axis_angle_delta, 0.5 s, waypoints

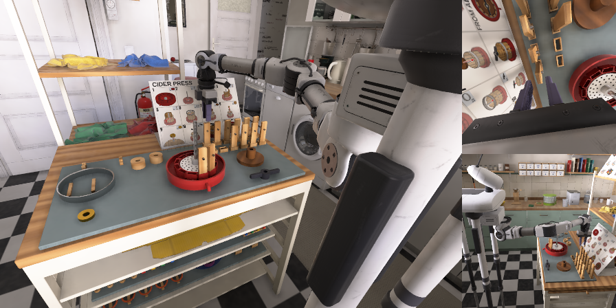R 878 78 153, 0 -1 -100, -100 -5 0, 27. Base. Camera 31 349 477, 79 -37 -49, -39 -92 5

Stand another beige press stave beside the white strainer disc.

position: 0.0 0.0 -2.3; rotation: 0.32 -0.92 -0.21 0.3
base: 0.0 0.0 0.0
